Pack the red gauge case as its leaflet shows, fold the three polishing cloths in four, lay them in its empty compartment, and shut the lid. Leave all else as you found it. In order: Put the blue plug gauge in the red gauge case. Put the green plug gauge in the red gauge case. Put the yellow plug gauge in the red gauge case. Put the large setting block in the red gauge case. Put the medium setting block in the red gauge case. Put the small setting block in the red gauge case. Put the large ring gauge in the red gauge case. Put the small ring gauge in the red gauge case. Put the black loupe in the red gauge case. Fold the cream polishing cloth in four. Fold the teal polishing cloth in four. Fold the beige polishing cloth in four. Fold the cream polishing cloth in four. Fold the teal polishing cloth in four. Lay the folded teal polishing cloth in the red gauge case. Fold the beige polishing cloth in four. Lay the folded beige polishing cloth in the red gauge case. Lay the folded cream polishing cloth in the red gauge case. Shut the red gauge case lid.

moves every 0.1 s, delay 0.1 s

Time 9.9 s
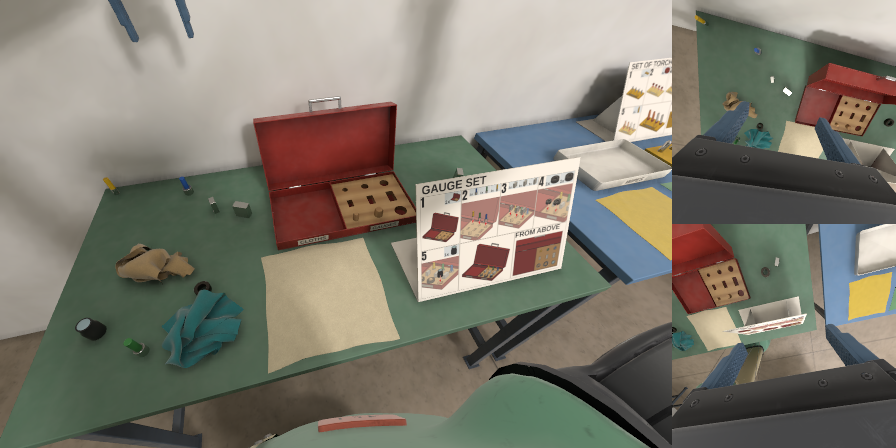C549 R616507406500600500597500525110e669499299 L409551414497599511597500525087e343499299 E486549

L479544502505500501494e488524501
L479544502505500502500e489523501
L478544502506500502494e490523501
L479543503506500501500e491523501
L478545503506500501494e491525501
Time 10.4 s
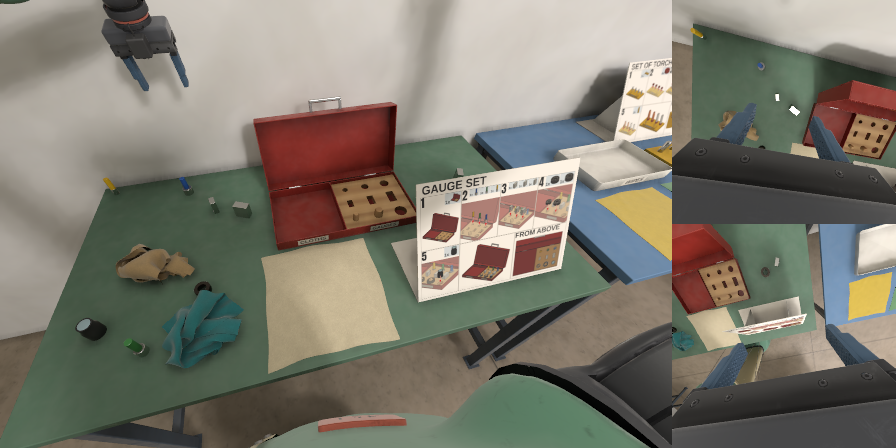C549 R617508406500600500597500525110e669499299 L398576416494598521597500525075e335510295 E486549

L479543503506500501500e493523502
L478545502506500501494
L479542503506500501500
L479543503505500502495e495524503
L478544503505500502500e496522503
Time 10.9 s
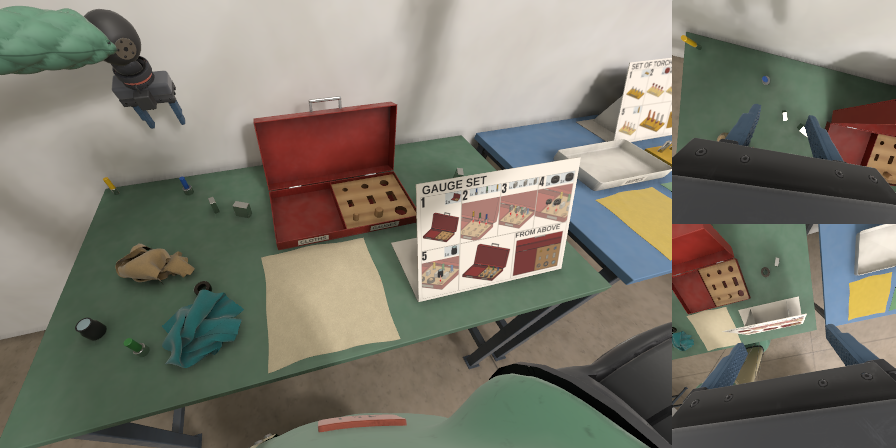C549 R617507406500600500597500525110e669499299 L387601418492595531597500525058e330522293 E486549

L479543503506500501495e496524503
L479545503506500501500e497525504
L480544503505500501497e499525506
L482544505504500501500e502526510
L484545505503500501500e504526512
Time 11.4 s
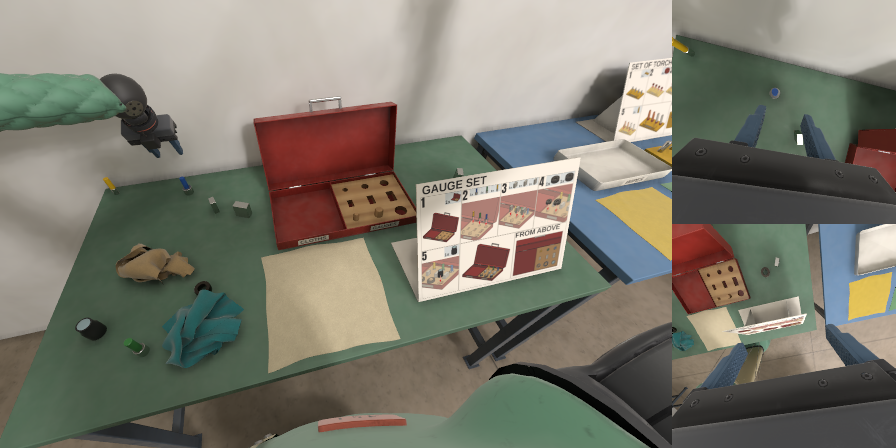C549 R617507406500600500597500525110e669499299 L377625421490591539597500525050e327534292 E486549

L487539506e506522513
L490532505
L493524503
L496514502
L497506500
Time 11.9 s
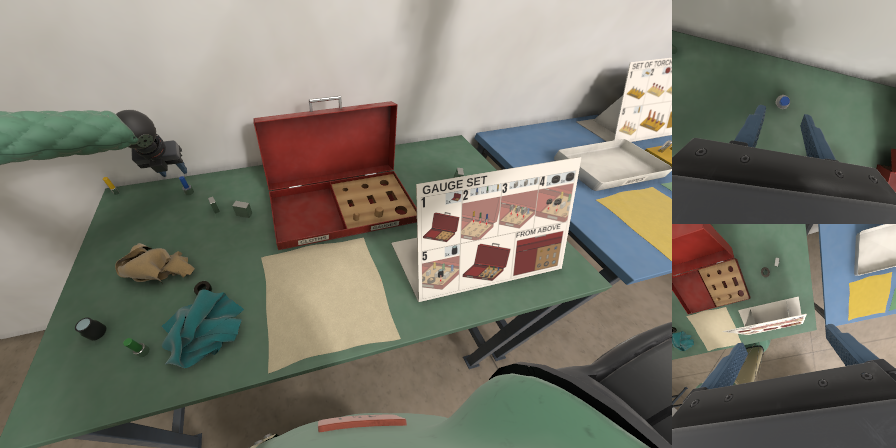C549 R617507406500600500597500525110e669499299 L372642424490591540597500525050e328542295 E486549

hold
hold
hold
L500499499
hold
hold
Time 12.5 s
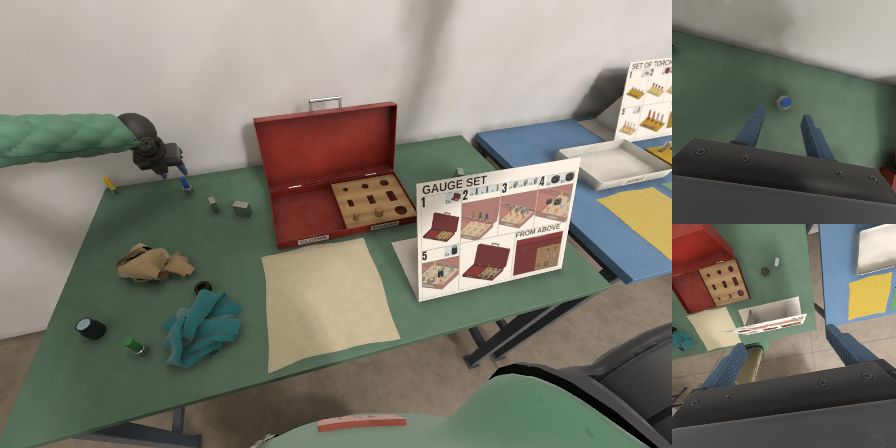C549 R617507406500600500597500525110e669499299 L372642424490591541597500525050e328542295 E486549

L499498498
hold
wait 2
L499501500
L499505502501500500495
L499510504
